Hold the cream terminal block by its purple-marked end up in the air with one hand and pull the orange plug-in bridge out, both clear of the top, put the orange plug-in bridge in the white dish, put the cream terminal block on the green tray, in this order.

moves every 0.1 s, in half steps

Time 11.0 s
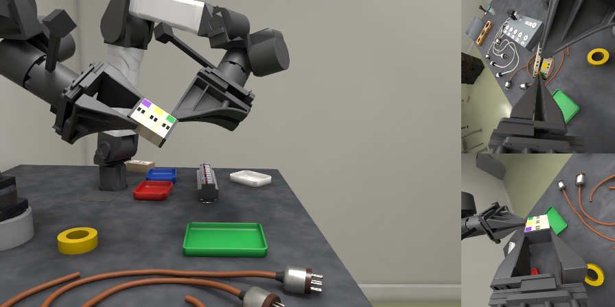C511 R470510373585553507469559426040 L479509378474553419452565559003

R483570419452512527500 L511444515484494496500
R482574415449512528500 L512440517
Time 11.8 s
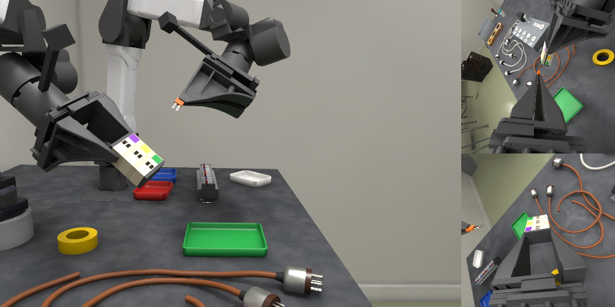C511 R468519362577563489459536416040 L482503381477549416451569553003

R513512524514492503500 L511500538507496498500
R527520548524484502500 L524516568517492496500
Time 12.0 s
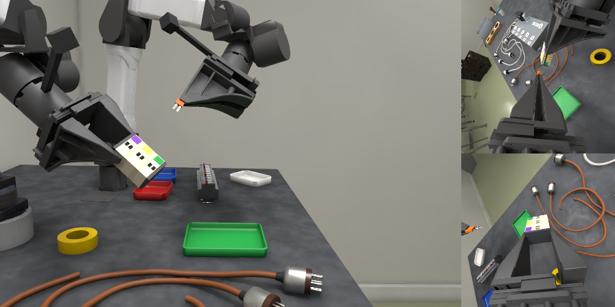C511 R469520364576565493460538416040 L482504384478551417450568554003

R539524566534478503500 L535530591527488492500
R546522580541474502500 L541540605533486494500
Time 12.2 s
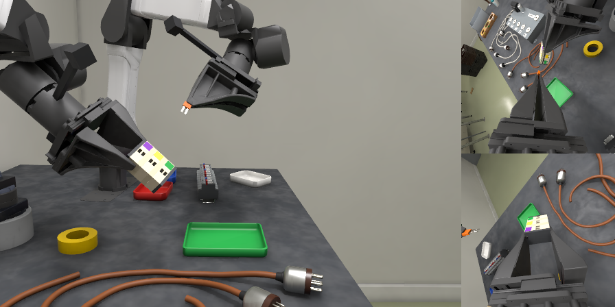C511 R472524370575566504465545418040 L485506392482557420450564558003

R547518584543472503500 L544544610534488494500
R549518585543472503500 L544546612534488496500
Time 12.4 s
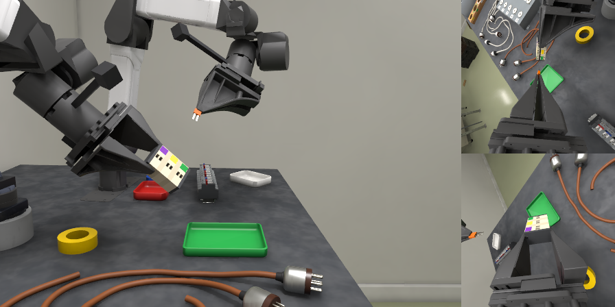C511 R476526379573566520471555422040 L488510402486566426448559562003

R549516583543472501500 L542548612534486496500
R551520585541472500500 L541548614536486497500
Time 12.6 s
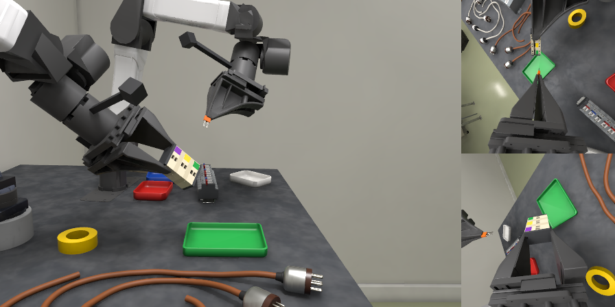C511 R480527386570563535477566429040 L492515412490574433446552566003

R551526585539470502500 L543548616536486495500
R549528583539472502500 L545548615536486495500
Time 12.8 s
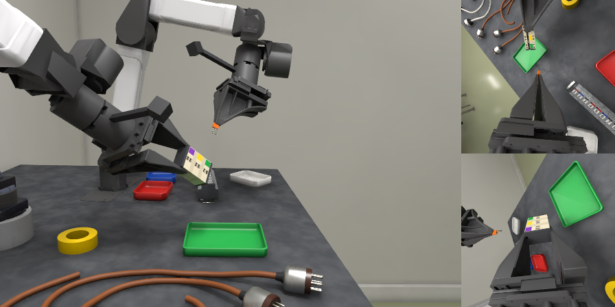C511 R485530395565558550483575436040 L496519423494581442444545569003

R544524577539474502500 L543550614536486497500
R535518567532478502500 L543550614536486497500
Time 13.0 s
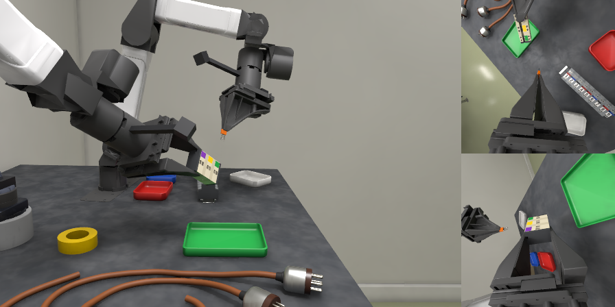C511 R489532402560551562487582445040 L500524433498587451441538571003

R527512550525482500500 L543552614536486497500
R517506529 L544550610534488496500
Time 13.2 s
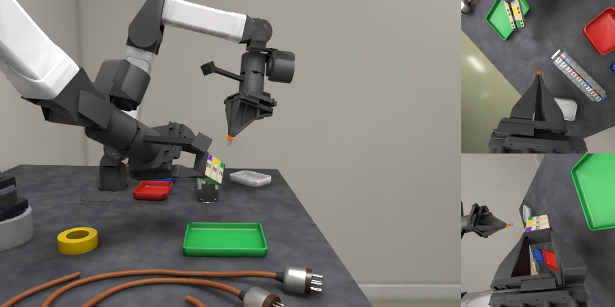C511 R491534407555547569489586451040 L503528444501592462438530572003

L543546608534488496500
L544544612534488496500
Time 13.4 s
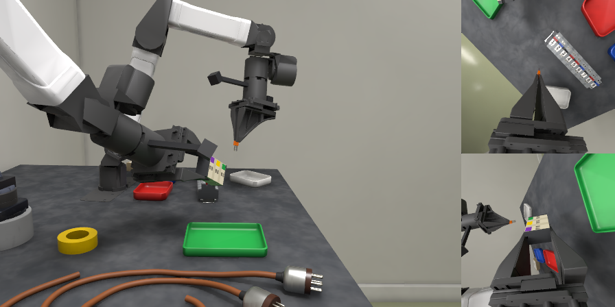C511 R491535408554546571489587452040 L507533454503596472435523572003

L545544615536486495500
L544548612534486496500
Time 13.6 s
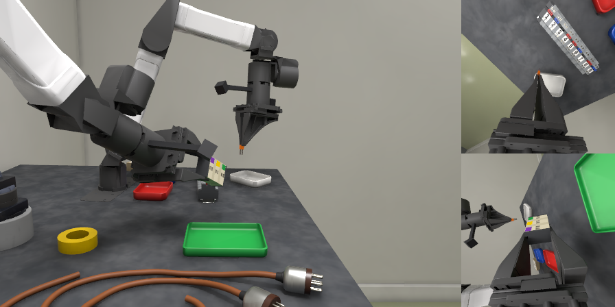C511 R491535408554546571489587452040 L511537464505598483432516572003

L538552604532488496500
L528554577523492498500
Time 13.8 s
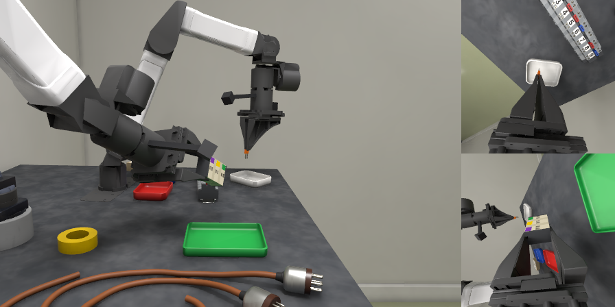C511 R491535408554546571489587452040 L514541473507600493429510570003

L517548546
L505536522506498501500
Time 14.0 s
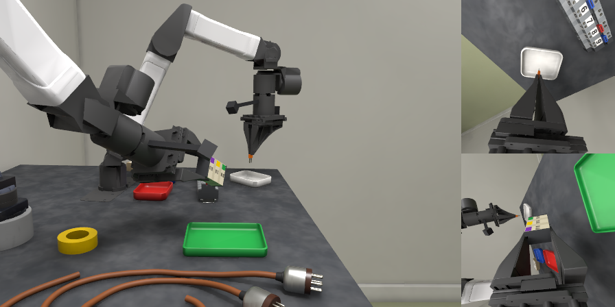C511 R491535408554546571489587452040 L516545478509600499428507569003

hold
hold
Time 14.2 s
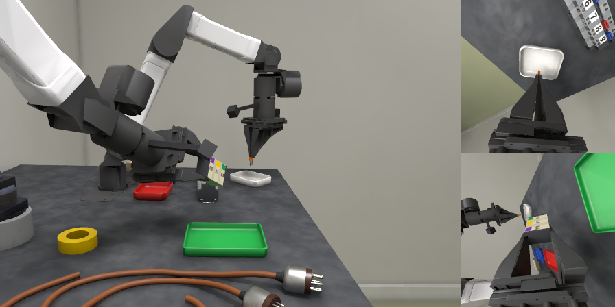C511 R491535408554546571489587452040 L517546479509600500428507569003

hold
L495528505501500504500
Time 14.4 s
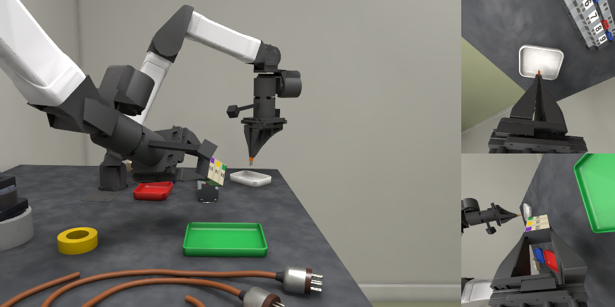C511 R491535408554546571489587452040 L517546479509600500428507569003

L495542505503500503500
L495558505505498503500
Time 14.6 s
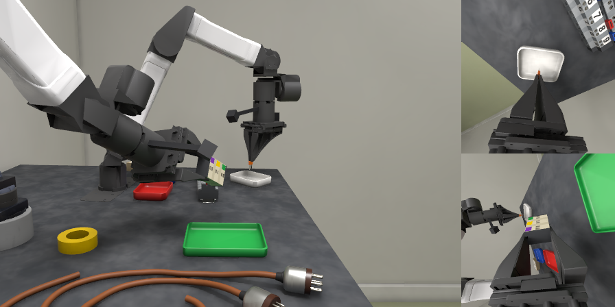C511 R491535408554546571489587452040 L516550479509600501428506569003

L497562505506498501500
L497554503
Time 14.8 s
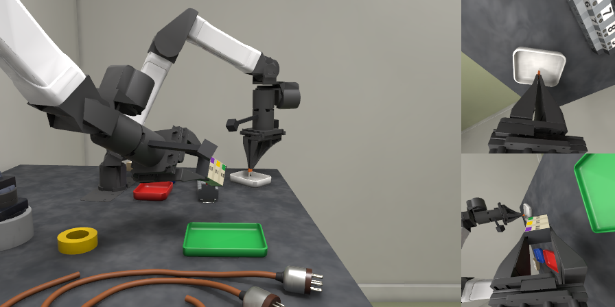C511 R491535408554546571489587452040 L516555480509600503428505569003

L498538501
L496524499
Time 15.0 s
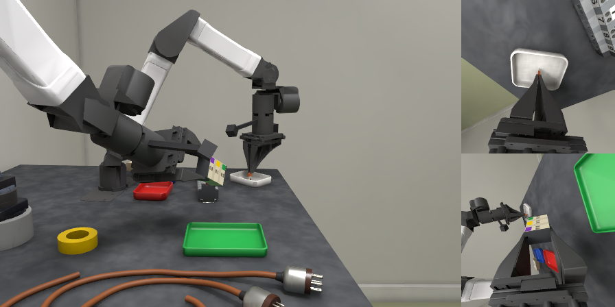C511 R491535408554546571489587452040 L517557480510599503428505569003

L497516497501500504515
hold
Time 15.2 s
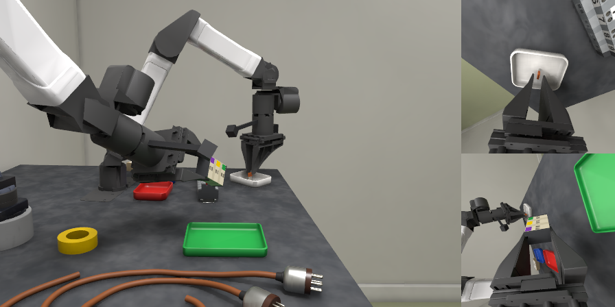C511 R491535408554546571489587452040 L517557480509600503428505569018

hold
hold
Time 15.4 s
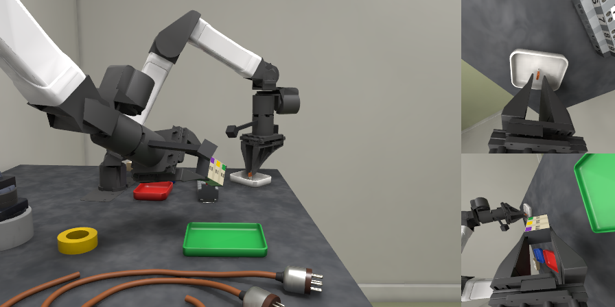C511 R491535408554546571489587452040 L516557480509600503428505569018

hold
hold
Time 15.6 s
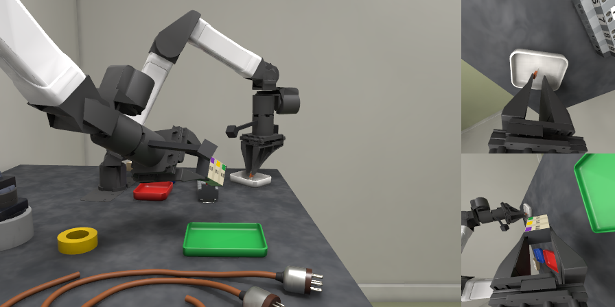C511 R491535408554546571489587452040 L516557480509600503428505569018

hold
L497492497
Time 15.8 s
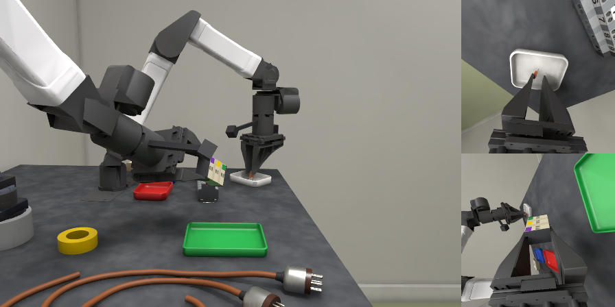C511 R491535408554546571489587452040 L516557480509600503428505569018

L495470495499498504500
L494438482495496503500
